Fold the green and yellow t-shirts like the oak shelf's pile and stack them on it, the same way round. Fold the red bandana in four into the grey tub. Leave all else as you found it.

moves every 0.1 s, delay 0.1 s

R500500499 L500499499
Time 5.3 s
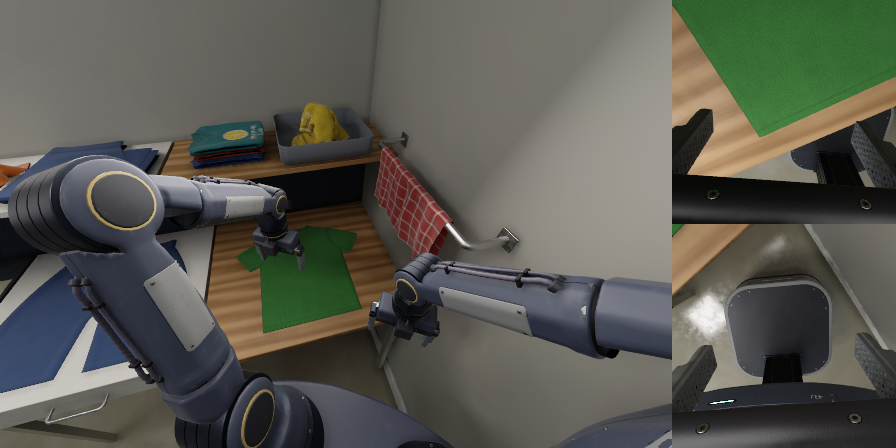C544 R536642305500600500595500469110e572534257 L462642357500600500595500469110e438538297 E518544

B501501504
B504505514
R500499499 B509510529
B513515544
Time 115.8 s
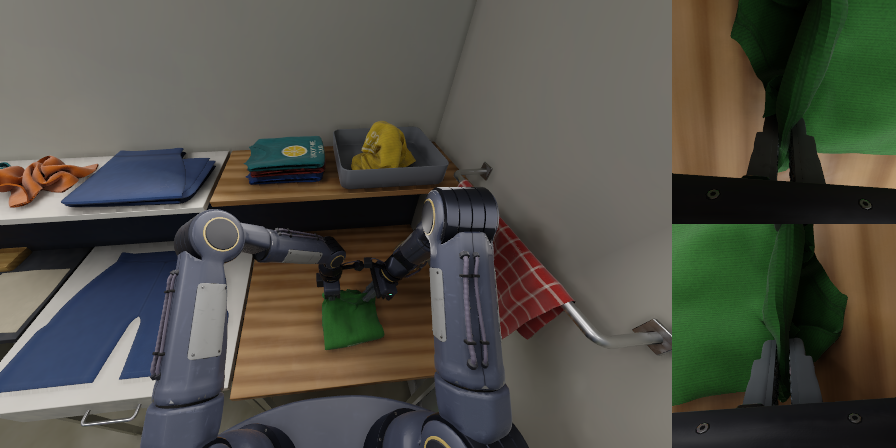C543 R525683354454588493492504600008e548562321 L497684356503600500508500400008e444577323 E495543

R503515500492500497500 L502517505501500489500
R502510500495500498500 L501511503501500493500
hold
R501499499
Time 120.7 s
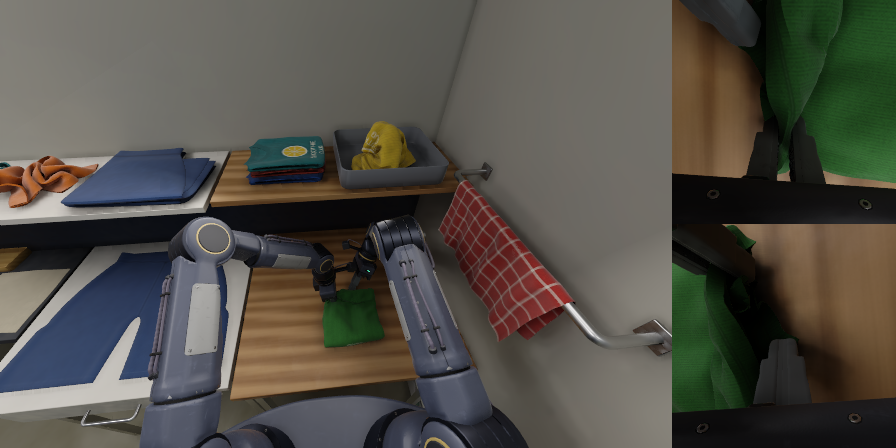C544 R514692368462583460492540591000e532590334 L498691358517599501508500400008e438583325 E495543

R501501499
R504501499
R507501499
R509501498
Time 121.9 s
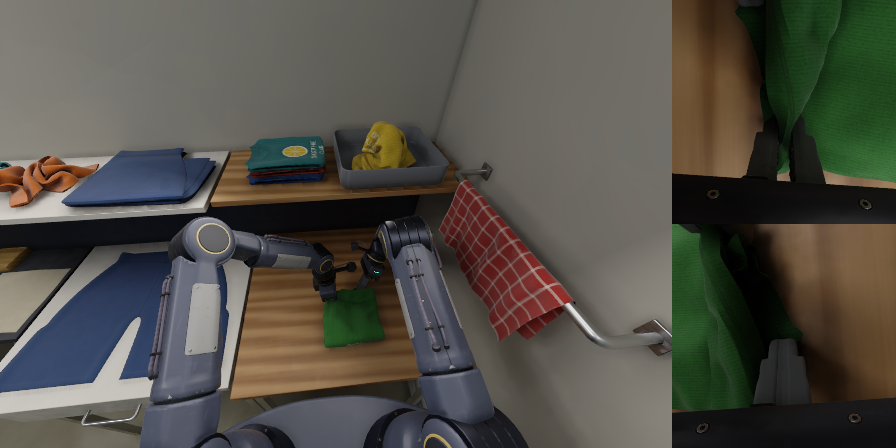C543 R522693368461583460492540591000e537590335 L498691359517599501508500400008e438583325 E495543

R512501497
R509501498
hold
hold
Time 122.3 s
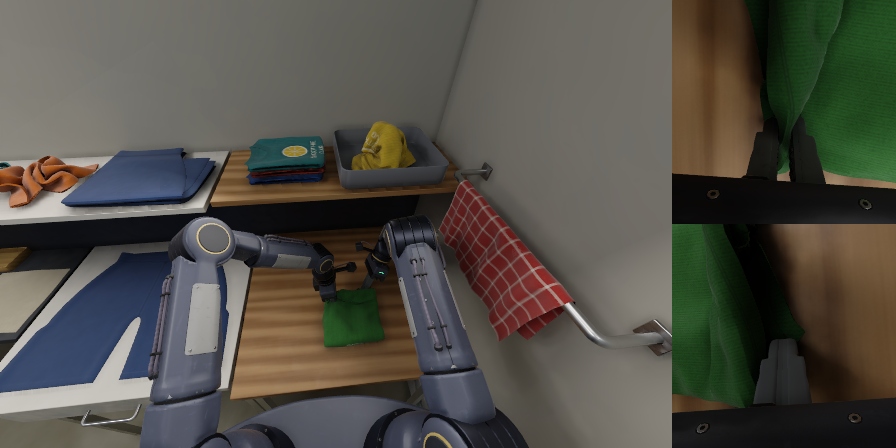C544 R525693367461583460492540591000e539590335 L498691358517599501508500400008e438583325 E495543

R507491506502504495510 L500499499500500498500
R512482513504509492513 L500499499501500495500
R510479513505511492500 L500498499501500494500
R508484507504511493520 L500498499500500495500
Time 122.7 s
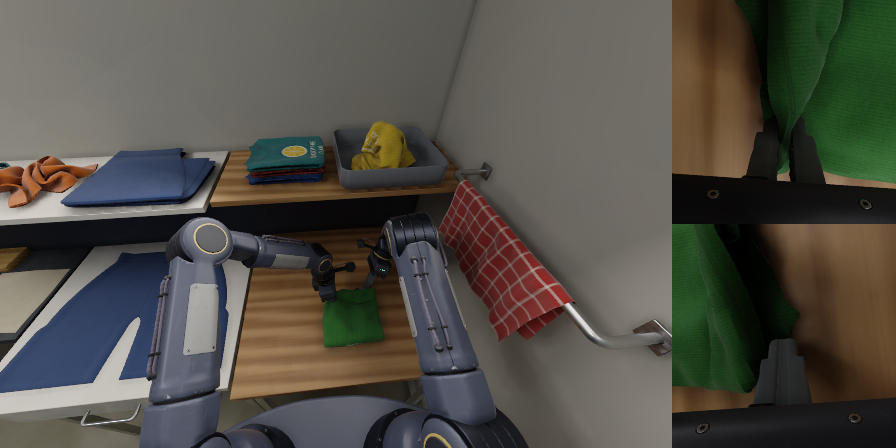C544 R528690370464586465500538593000e539586334 L498691358520598502508500400008e435584324 E495543

R506489502503512493500 L500499499500500496500
R505491499502512494518 L500500499500500497500
R504492496501513494500 L500499499501500497500
R504492496501513494508e490488493 L500499500501500497500
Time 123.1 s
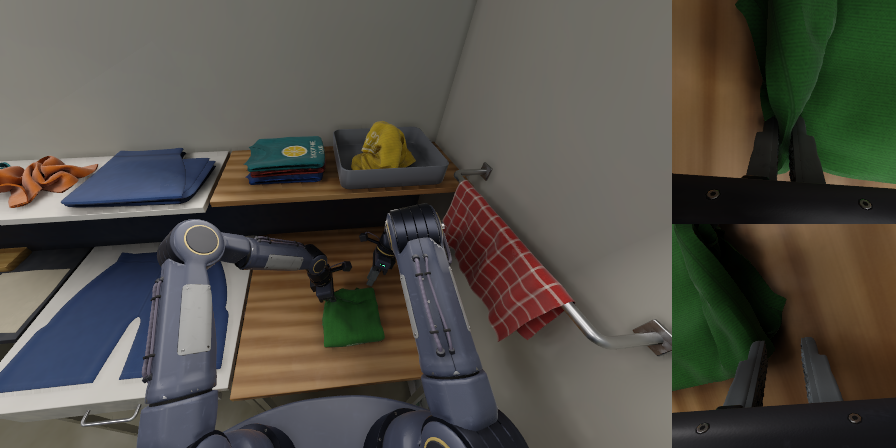C544 R531685372467591474519533593028e537578330 L498691358526597502508500400008e432585324 E495543

R503493495501513494500e489490493 L500499499500500497500
R503494494501513494507e490489492 L500499499500500497500
R503495493500513495500e492490492 L500499499500500497500
R503495492500513495508 L500499499501500497500
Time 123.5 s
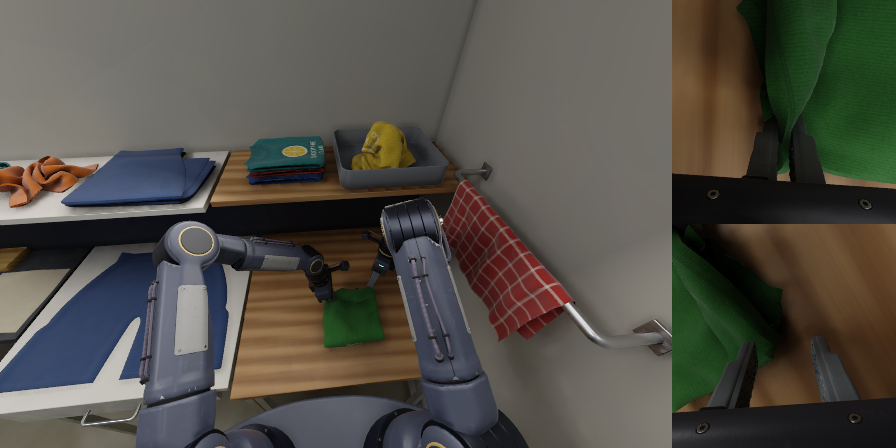C544 R532682370471594481539529587043e533573327 L498691358530595502508500400008e429586324 E495543

R503496493501513494500 L500500499501500497500
R502496493501513494507 L500499499500500497500
R502497492501513494500 L500499499500500497500
R502498492500513494504 L500500500500500497500
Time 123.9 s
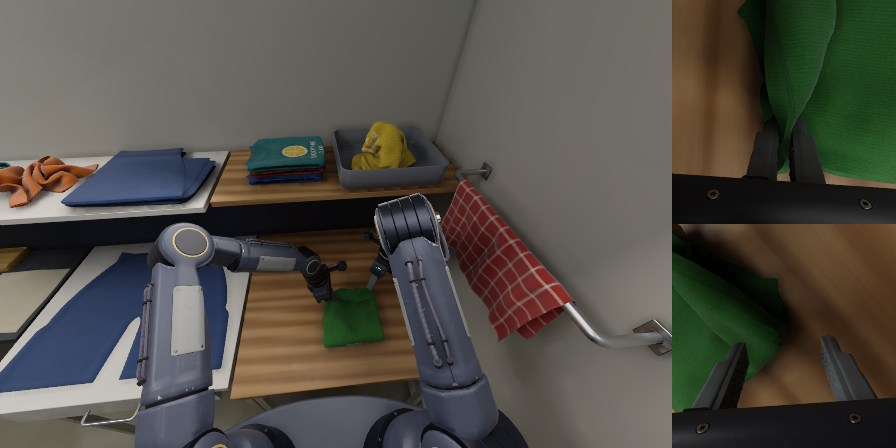C543 R533681367475596487557525578058e530568323 L498690358534594503508500400008e426587324 E495543

R501499492500513495500 L500500499
R500501493499513495500 L500500499500500498500
R497506492499513495500 L500499499501500499500
R496511492498513495500e482509499
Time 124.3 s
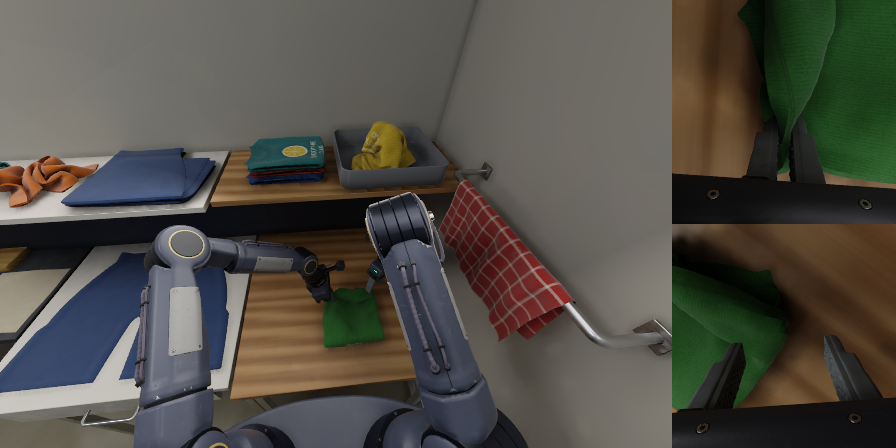C543 R534681365481598491572520566062e525566320 L498690359537593502508499400008e424588323 E495543

R495514491498513496500e482512501
R494515492498512496500
R496510494498508497500
hold
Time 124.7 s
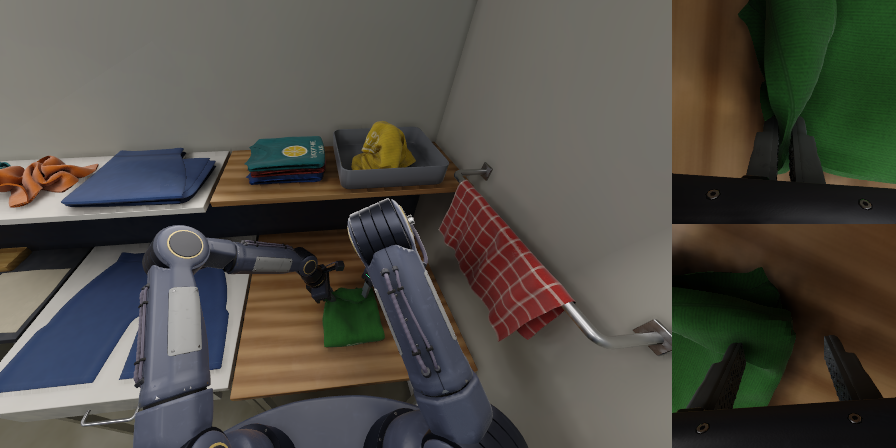C543 R532686361486599492584517551062e518569320 L498690359537593503508500400008e424588323 E495543

R500500499
hold
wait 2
R498502498501500501500
R496505497
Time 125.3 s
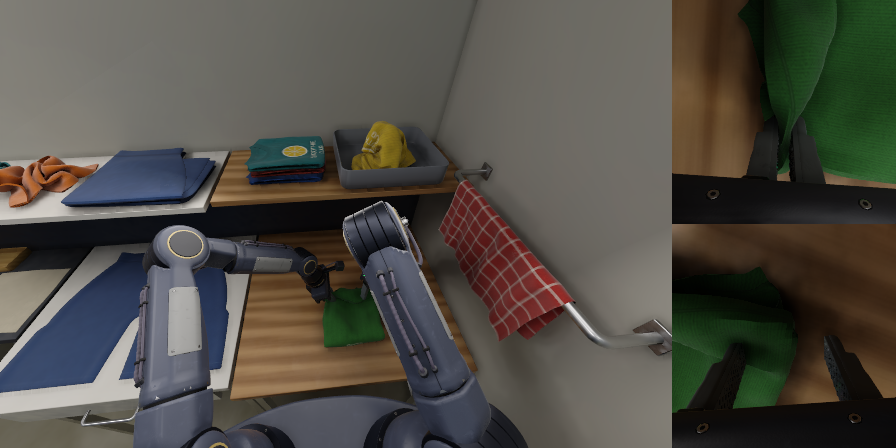C543 R531687361486599491586516548062e517570320 L498690359537593503508500400008e424588323 E495543

R496507496
R496506496
R496506496500500501500
R496506496
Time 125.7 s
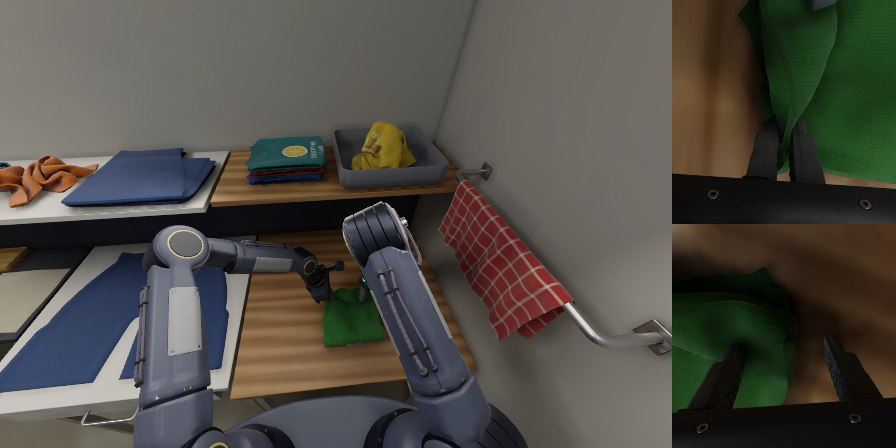C544 R530690360486599492586517548062e517571320 L498690359537593503508500400008e424588323 E495543

R498504497
R499501498
hold
hold
hold
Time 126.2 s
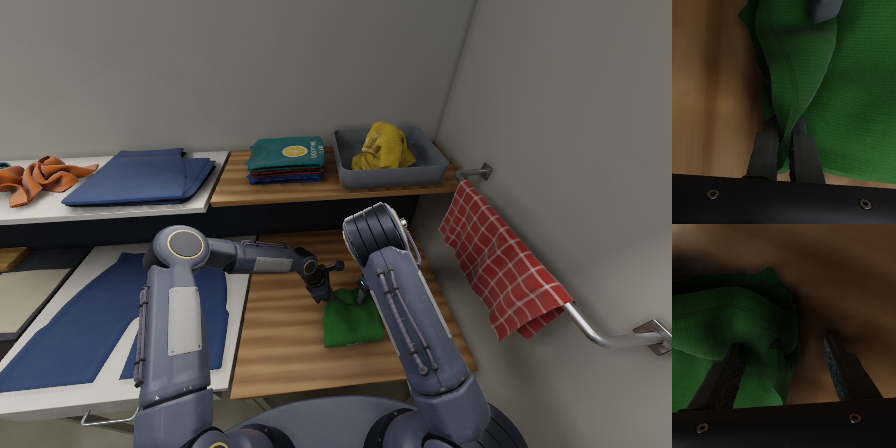C543 R528692359485598491586517548062e517572321 L498690359537593503508500400008e424588323 E495543

R500500499
hold
R500501499
R500501499
R500501499
R500501499
R500501499
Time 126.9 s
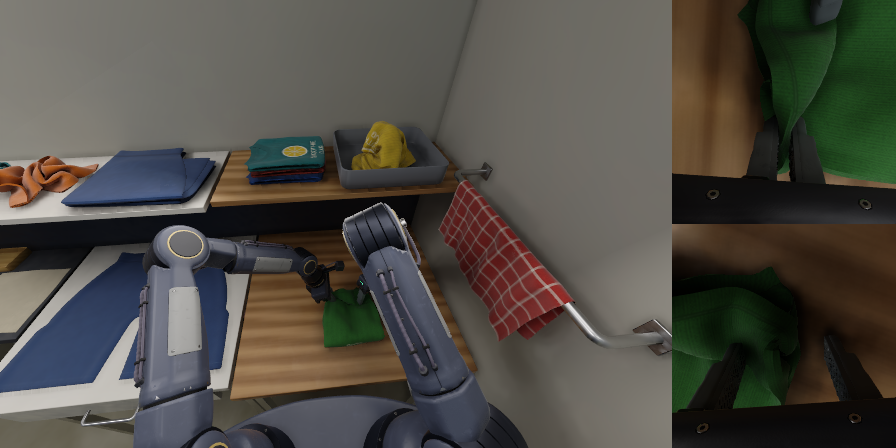C543 R528692359485598491586518548062e517572321 L498690359537593503508500400008e424588323 E495543

R500501499
R500501499
R500501499
R500501499
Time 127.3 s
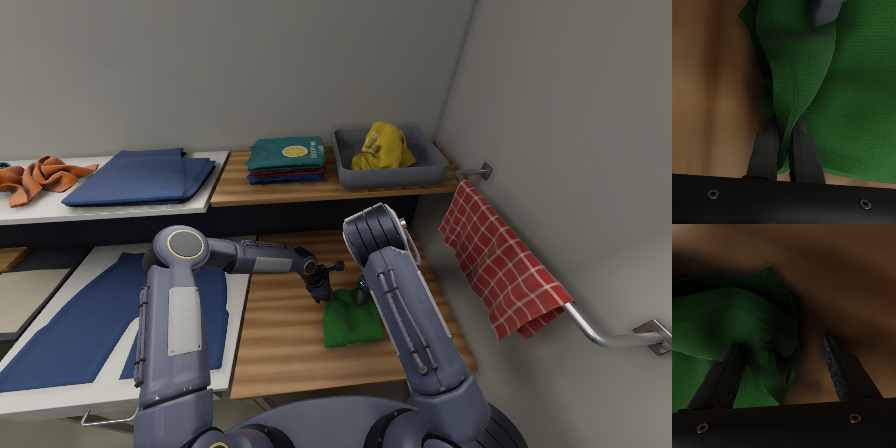C543 R528693359485598491586518548062e517572321 L498690359537593503508500400008e424588323 E495543

R500501499
R500501499
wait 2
R499501499501500500495
R498501498501500500490
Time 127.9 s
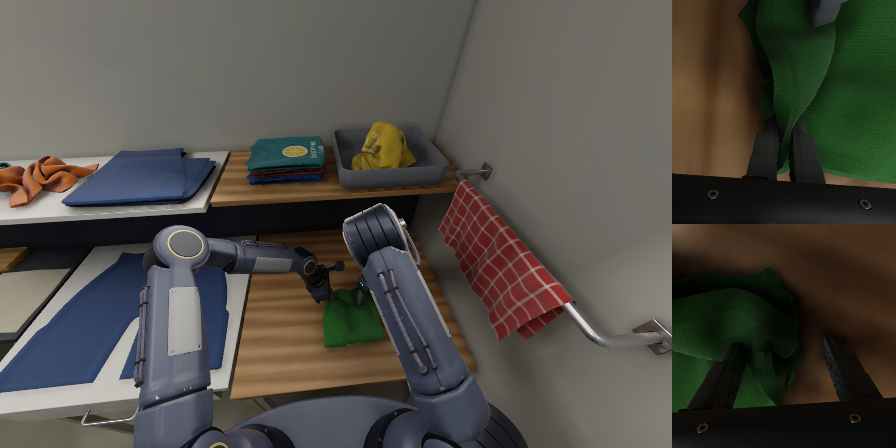C543 R528693359485598492586517548062e517573321 L498690359537593503508500400008e424588323 E495543

hold
R497501497499500501484
R499501498
R499501498500500500495
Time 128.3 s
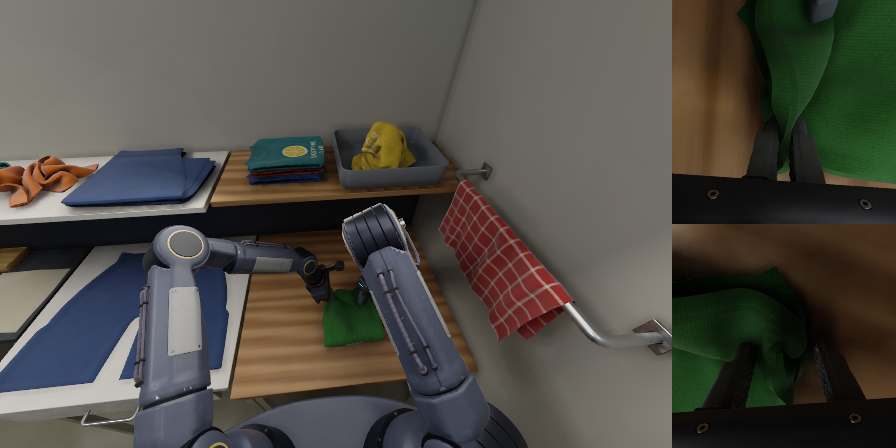C543 R527694359485598492586517548046e517573321 L498690359537593503508500400008e424588323 E495543

R498501498
R498501498500500500494
R499501498
R499501498501500500495
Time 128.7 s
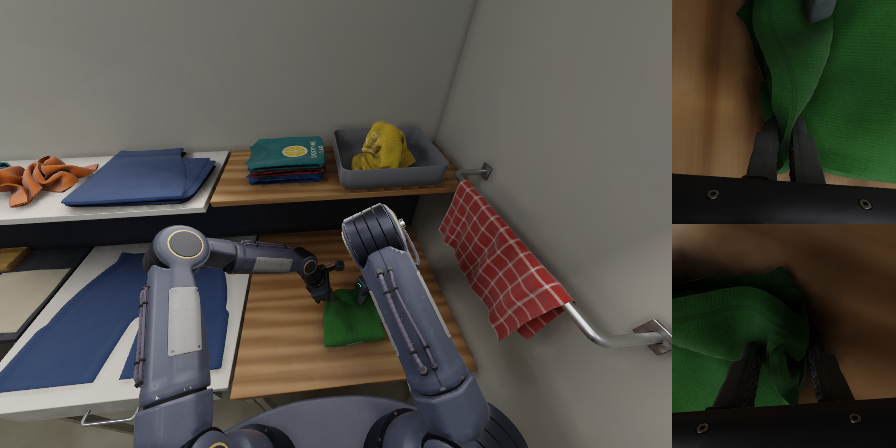C543 R527694358484598492586518548036e517573321 L498690359537593503508500400008e424588323 E495543

hold
R499502498500500499494
R499502498
R499502498500500499494
